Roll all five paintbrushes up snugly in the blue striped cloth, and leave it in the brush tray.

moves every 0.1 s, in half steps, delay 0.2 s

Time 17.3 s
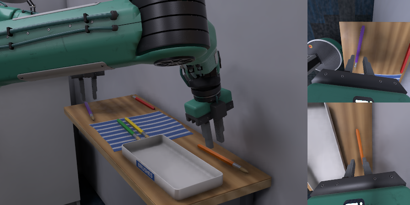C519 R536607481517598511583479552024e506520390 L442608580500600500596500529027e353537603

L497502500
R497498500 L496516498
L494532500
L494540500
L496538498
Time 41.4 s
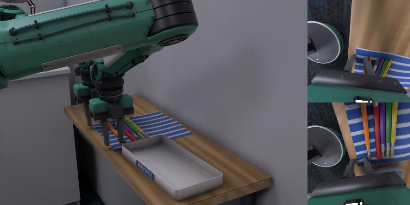C519 R469617507500600500591500542030e505521431 L452617545500600500591500542030e376542594

hold
hold
R497498500
R496498501
hold
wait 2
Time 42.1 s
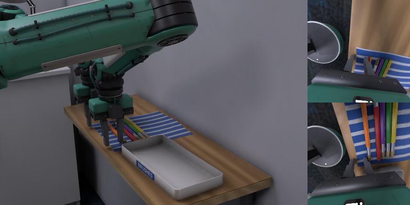C519 R469617507500600500591500542030e505521431 L452617545500600500591500542030e376542594

R499502501 L499500499
R497506503501502499500 L497506500
R497510506 L496512498
R497512503 L499514499
L499512499
L499508499
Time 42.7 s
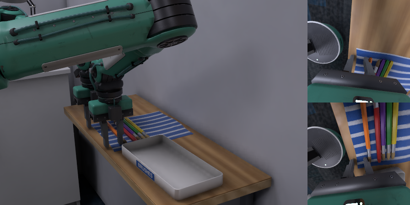C519 R469619508500600500591500542030e504522432 L452619545500600500591500542030e376544594

R499500499
R500504500 L497506500
R500504500 L496504498
R500506500
R501504499500500500494 L499504499499500501493
